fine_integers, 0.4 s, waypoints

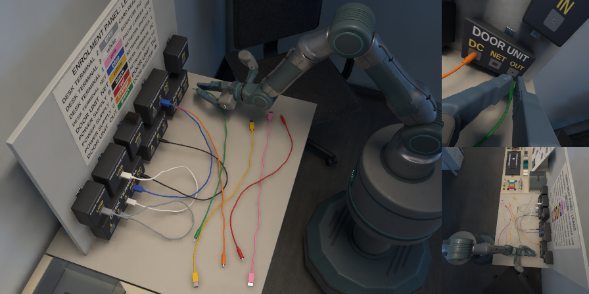R 742 126 66, 94 7 -32, 15 -96 23, 8. Base. Camera 117 1003 1254, 30 -48 -82, -86 -52 -1
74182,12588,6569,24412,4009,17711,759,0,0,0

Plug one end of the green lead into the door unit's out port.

74970,12830,6169,24385,4121,17703,0,9,-53,-2
